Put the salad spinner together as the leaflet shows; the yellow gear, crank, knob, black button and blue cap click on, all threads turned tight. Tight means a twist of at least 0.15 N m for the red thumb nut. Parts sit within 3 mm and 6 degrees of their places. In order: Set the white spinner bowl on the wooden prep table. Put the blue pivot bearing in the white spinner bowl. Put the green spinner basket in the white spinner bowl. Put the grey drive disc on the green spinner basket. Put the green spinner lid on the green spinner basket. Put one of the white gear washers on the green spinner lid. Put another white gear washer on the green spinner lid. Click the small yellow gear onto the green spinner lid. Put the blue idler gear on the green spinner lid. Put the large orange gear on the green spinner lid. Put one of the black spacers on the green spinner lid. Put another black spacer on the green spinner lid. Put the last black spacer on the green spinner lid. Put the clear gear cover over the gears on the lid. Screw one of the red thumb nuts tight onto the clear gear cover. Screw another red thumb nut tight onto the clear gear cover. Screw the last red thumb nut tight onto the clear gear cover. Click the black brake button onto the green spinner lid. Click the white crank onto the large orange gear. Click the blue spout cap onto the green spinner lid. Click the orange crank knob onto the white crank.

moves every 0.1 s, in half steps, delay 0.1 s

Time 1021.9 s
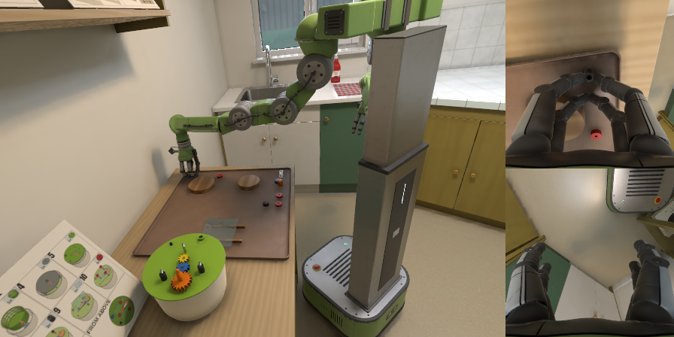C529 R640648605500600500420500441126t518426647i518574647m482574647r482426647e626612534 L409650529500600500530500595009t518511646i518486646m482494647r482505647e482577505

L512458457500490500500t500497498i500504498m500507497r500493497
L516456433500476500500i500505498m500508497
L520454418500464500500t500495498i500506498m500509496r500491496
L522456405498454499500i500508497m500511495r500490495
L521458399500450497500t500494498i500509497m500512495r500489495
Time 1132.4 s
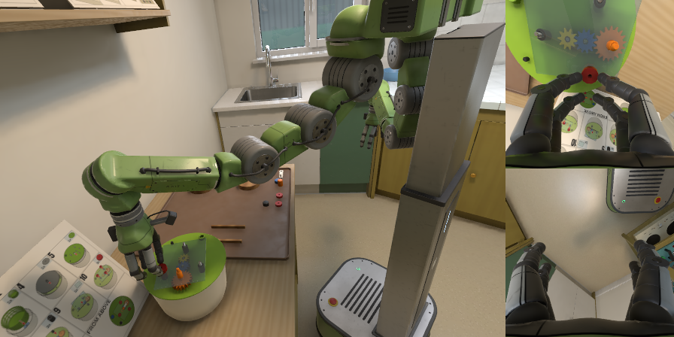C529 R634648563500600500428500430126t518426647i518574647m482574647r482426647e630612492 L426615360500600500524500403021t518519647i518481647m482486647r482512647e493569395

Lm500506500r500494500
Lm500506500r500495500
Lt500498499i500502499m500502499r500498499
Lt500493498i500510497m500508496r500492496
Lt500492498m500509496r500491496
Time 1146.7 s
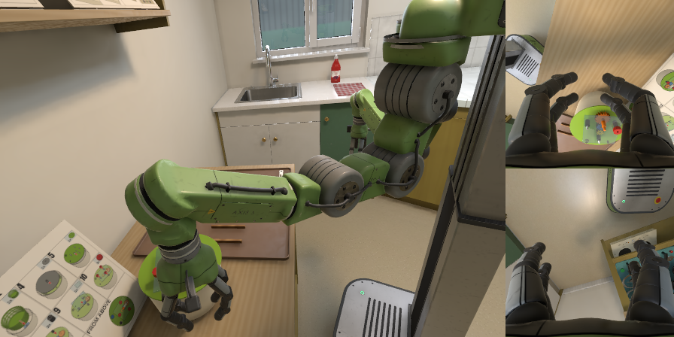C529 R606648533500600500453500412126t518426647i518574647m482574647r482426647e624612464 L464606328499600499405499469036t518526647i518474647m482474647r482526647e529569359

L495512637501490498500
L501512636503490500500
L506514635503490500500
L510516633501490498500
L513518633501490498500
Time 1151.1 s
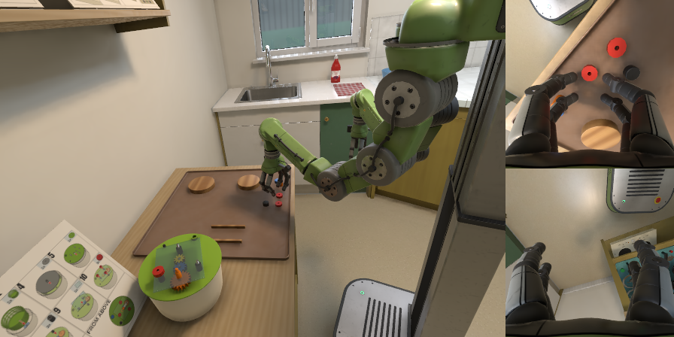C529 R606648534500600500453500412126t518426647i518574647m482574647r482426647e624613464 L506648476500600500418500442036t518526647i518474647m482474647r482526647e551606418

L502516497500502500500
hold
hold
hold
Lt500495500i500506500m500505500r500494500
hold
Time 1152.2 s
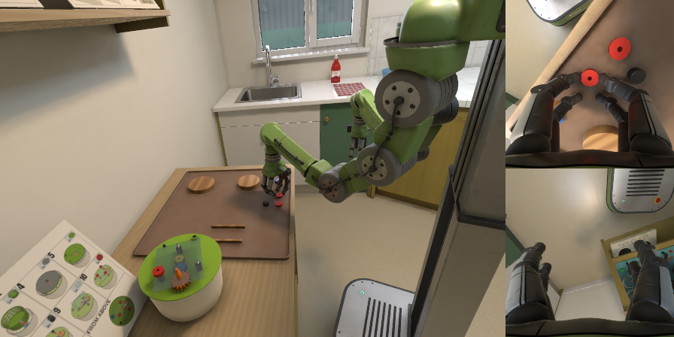C529 R606648534500600500453500412126t518426647i518574647m482574647r482426647e624613464 L506651476500600500417500444023t518519647i518480648m482482647r482516647e552607417

Lm500505500r500494500
Lm500505500r500494500
Lm500506500r500494500
Lm500506499r500494499
Lm500506499
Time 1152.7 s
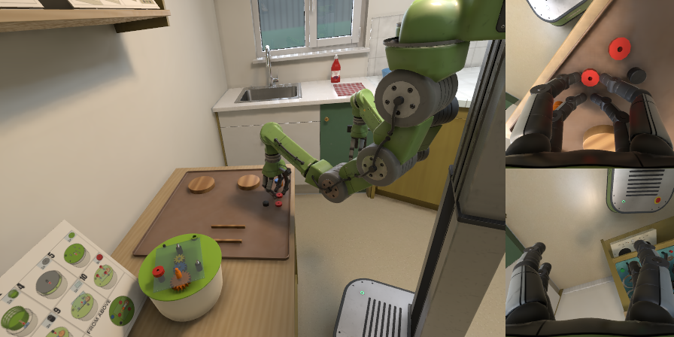C529 R606648534500600500453500412126t518426647i518574647m482574647r482426647e624613464 L506651476500600500417500444025t518521646i518480647m482490647r482508647e552607417

Lm500505500r500497500
Lt500497499i500507498m500504498r500495498
Lt500492498i500514495m500511495r500488494
Lm500510495
Lt500492497m500510495
Lt500491497r500489495
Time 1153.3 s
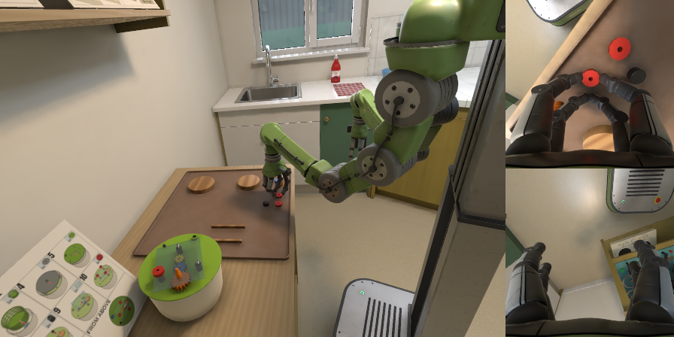C529 R606648534500600500453500412126t518426647i518574647m482574647r482426647e624613464 L506651476500600500417500444022t518520646i518482646m482493646r482505646e552607417

Lm500511495r500488495
Li500512496r500488494
hold
L501494498
L500482497
L495468486
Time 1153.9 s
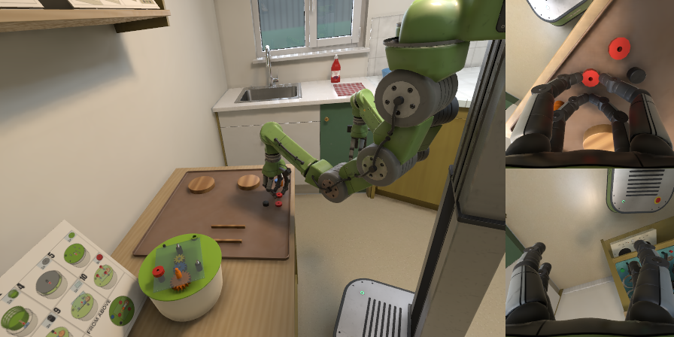C529 R606648534500600500453500412126t518426647i518574647m482574647r482426647e624613464 L506650476500600500417500444021t518520646i518482646m482493646r482504646e552607417

L483458468501496498500
L471452445501492498500t500490497i500513496m500512495r500487494
L459448424500484500500t500489496i500515495m500514493r500485493
L449446407500480500500t500488496i500517494m500516492r500483492
L443446397500476500500t500487495i500520492m500518491r500482490
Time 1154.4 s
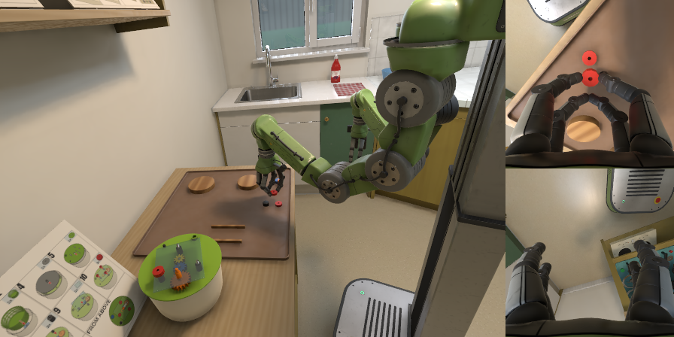C529 R606648534500600500453500412126t518426647i518574647m482574647r482426647e624613464 L499639463500600501422501437021t518519646i518482647m482493646r482504646e550604413

L441450391497476500500r500481490
L440452388497476500500
L440454388498476499500m500518490
L439456390498474499500
L437458388497474500500
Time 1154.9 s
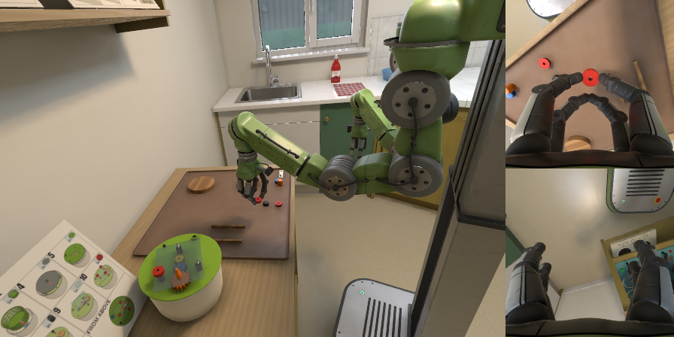C529 R606648533500600500453500412126t518426647i518574647m482574647r482426647e624613464 L484626436501600501437501422020t518519646i518483646m482493646r482504646e547593402

L439460387499476502500
L439462387499476502500
L439462387499476502500
L439464387497476500500
L439466387497476500500
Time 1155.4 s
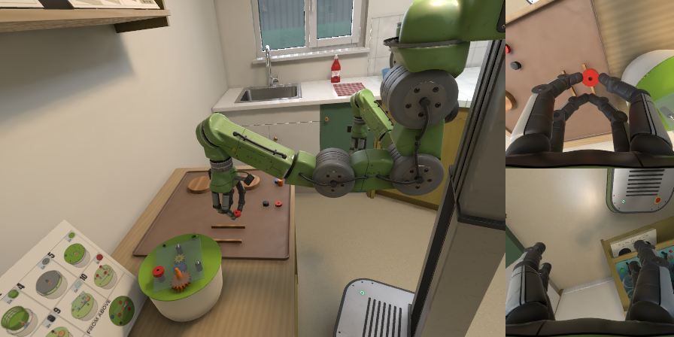C529 R606648533500600500453500412126t518426647i518574647m482574647r482426647e624613464 L468617407500600501455501411020t518519646i518483646m482493646r482504646e539583393

L439470387499476502500
L439470387499474502500
L442476392499476502500
L448482401499482502500
L455492416499488502500
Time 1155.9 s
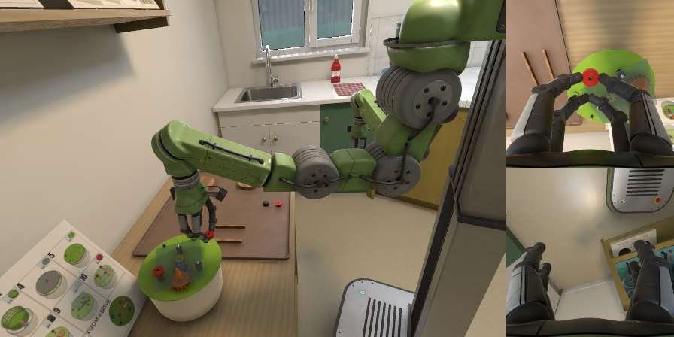C529 R606648533500600500453500412126t518426647i518574647m482574647r482426647e624613464 L452610378501600501475501403020t518519646i518483646m482493646r482504646e525575383

L465500433
L477506454
L488510476
L496508492
L501504498t500491496i500513495m500512494r500487493
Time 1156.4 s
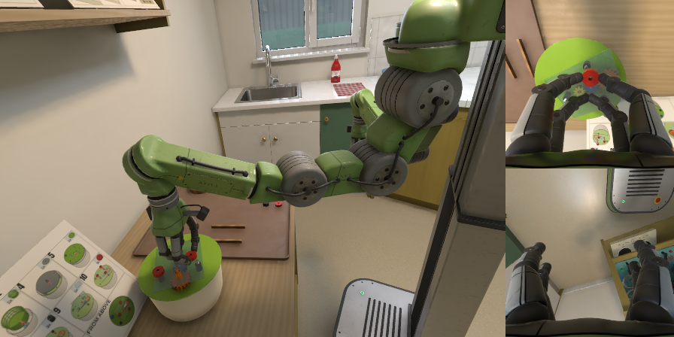C529 R606648533500600500453500412126t518426647i518574647m482574647r482426647e624613464 L445611365501600501479501402020t518519646i518483646m482493646r482504646e517574375

Lt500494498i500508498m500508497r500492496e518460503
L503498502499500502500
hold
Li500509497
hold
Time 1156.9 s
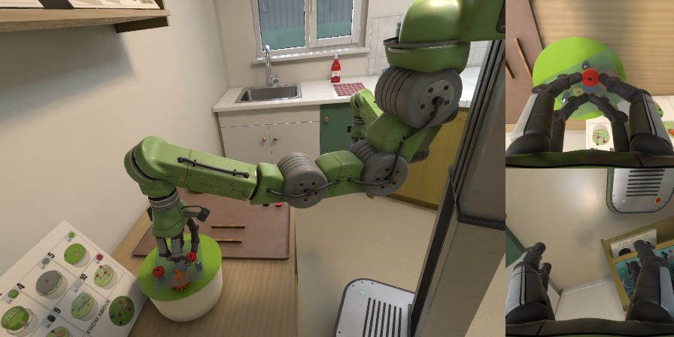C529 R606648533500600500453500412126t518426647i518574647m482574647r482426647e624613464 L445612365500600500479500402022t518519646i518482647m482493646r482504646e517575375

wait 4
L504498501
L508500503
L511500505
L513502507
L511500505e509498504
L508502506e508494503
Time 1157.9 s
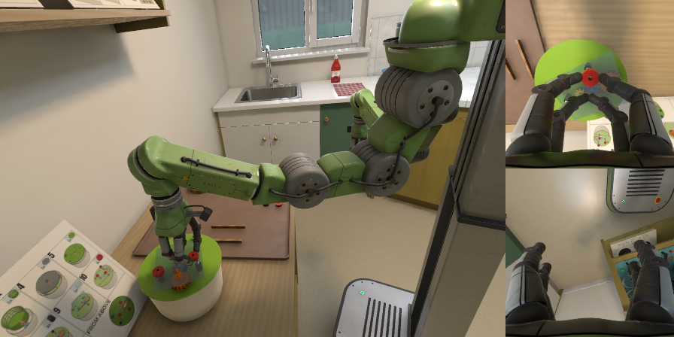C529 R606648533500600500453500412126t518426647i518574647m482574647r482426647e624613464 L446612366500600500479500402022t518519646i518482647m482493646r482504646e519575376

L505502504e505494504
L504506501e503500502
L504508501e503502500
L503508500e502502501
L503508500e502500501
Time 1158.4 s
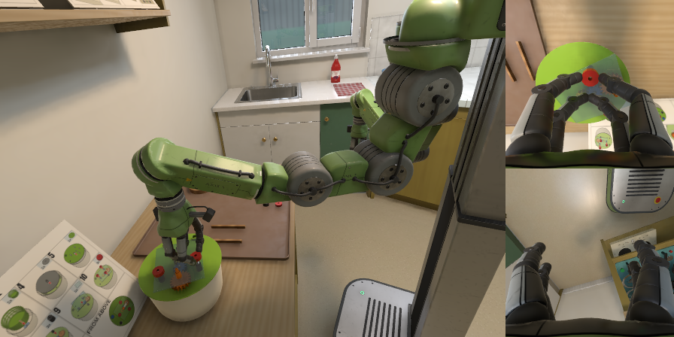C529 R606648533500600500453500412126t518426647i518574647m482574647r482426647e624612464 L447614366500600500479500402022t518519646i518482647m482493646r482504646e520575377

Re500502500 L503508500e502498501
L503508500e502502501
L502506501e502502501
Li500510497m500509496r500491496
Lt500492498i500512496m500511495r500489495
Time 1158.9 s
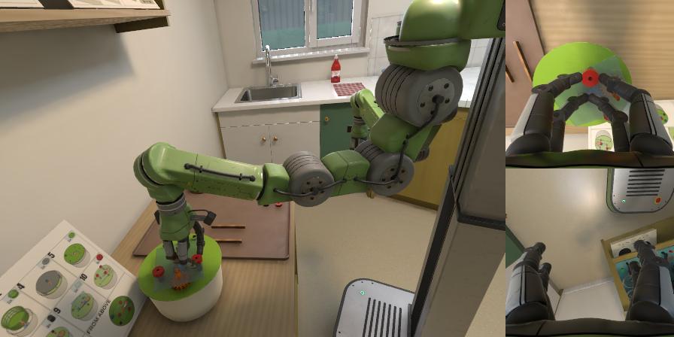C529 R606648533500600500453500412126t518426647i518574647m482574647r482426647e624612464 L447616366500600500479500402021t519519646i518482647m482493646r482504646e521575377

L503502500t500490497i501514495m500513494r500487493
L503502500500502500500t500488496i501517494m500516492r500484492
L505502504500526500500t500487495i501519492m500518491r500482490
L506502509500556500500t500487495i501520492m500519490
L509502511500586500500r500482490
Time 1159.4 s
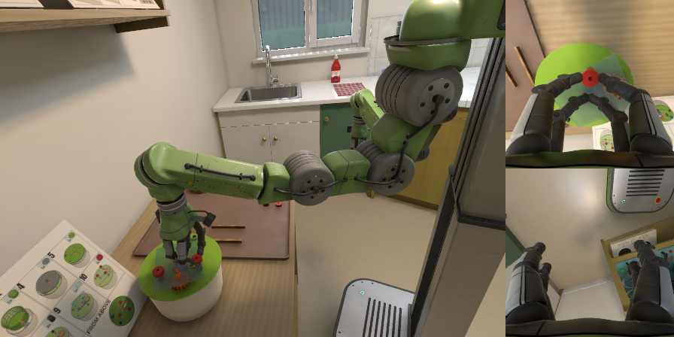C529 R606648533500600500453500412126t518426647i518574647m482574647r482426647e624612464 L448616367500600500467500406020t519519646i518483646m482493646r482504646e521574377

L513502512500606500500
L516502512500616500500
L519502508500620500500
L521502505500620500500
L520502502500618500500
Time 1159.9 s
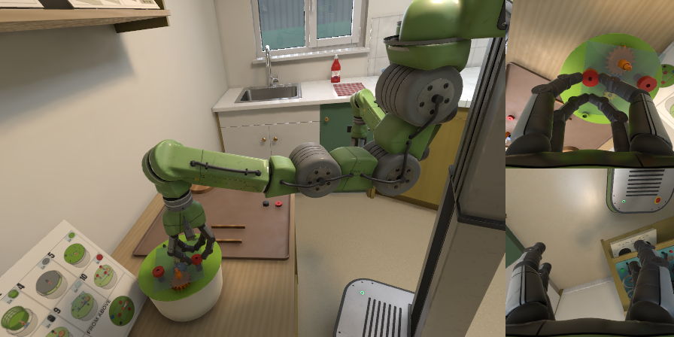C529 R606648533500600500453500412126t518426647i518574647m482574647r482426647e624612464 L451616370500600500404500473020t519519646i518483646m482493646r482504646e525571378

L520502497500618500500
L519502494501620498500e516494499
L519502491501618498500e511504498
L515502489500618500500e510506497
L513502485500620500500e508506496
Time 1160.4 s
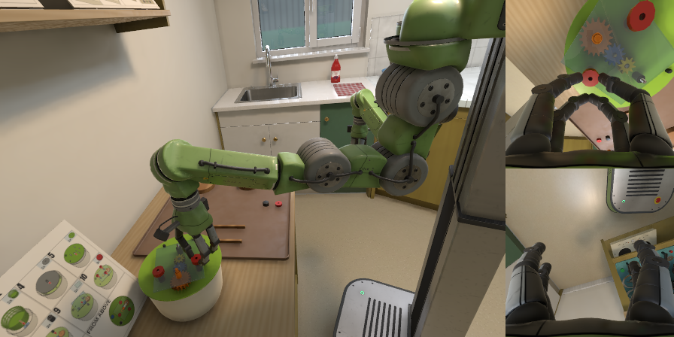C529 R606648533500600500453500412126t518426647i518574647m482574647r482426647e624613464 L455616368500600500429500570020t519519646i518483646m482493646r482504646e529568378

L509502484500618500500t500489496i501516494m500516492r500484492e505500494
Re500502500 L506500485500606500500t500495498i500507498m500507497r500493497e502492494
L502498487500590500500t500501500i500500501m500499500r500501500e498496496
L501498491498558499500t500501500i500499500e495504496
Lt500502500i500499500m500499500r500501500e497504498
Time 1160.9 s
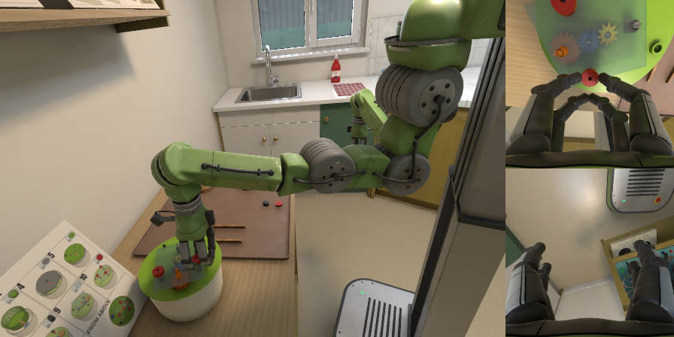C529 R606648533500600500453500412126t518426647i518574647m482574647r482426647e624613464 L456616365500600500512500599023t519520646i518481647m482492646r482505646e531568377

L503498500500504500500t500502500i500498499m500498500r500502500
Lt500505500i500496500m500495500r500505500
Li500495500m500488500r500512500
Lt500502500i500497500m500488500r500515500
Lt500499500i500500499
